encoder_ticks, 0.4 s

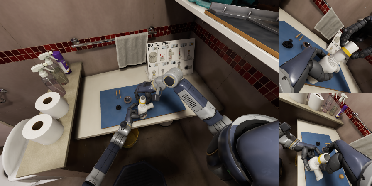R joints 57 44 -74 108 59 -76 -14, 450 -121 997, -2 6 -100, 64 76 3, 32, tips 14 18 125, 24 64 126, 6 66 125, -10 43 56, -22 42 51. L joints 21 -2 -56 73 -13 12 95, 452 -125 896, 25 -96 -14, -97 -25 0, 51, tips 15 -9 125, 23 -75 125, 6 -76 124, -10 -43 56, -22 -42 51. Torso joints 665. Base. Head -14 52. Camera 106 -19 1520, 60 -15 -79, -24 -97 0
2697,2552,1207,3271,2725,1179,1894,32,14,18,125,24,64,126,6,66,125,-10,43,56,-22,42,51,2281,2020,1414,2879,1903,2188,3132,51,15,-9,125,23,-75,125,6,-76,124,-10,-43,56,-22,-42,51,665,0,0,2048,1888,2640

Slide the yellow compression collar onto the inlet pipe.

2729,2503,1160,3246,2690,1218,1850,17,17,32,122,23,55,123,6,61,123,-11,42,57,-22,42,51,2281,2020,1414,2879,1903,2186,3133,37,18,-48,116,22,-56,121,5,-57,118,-10,-43,55,-22,-42,51,665,0,0,2048,1889,2640
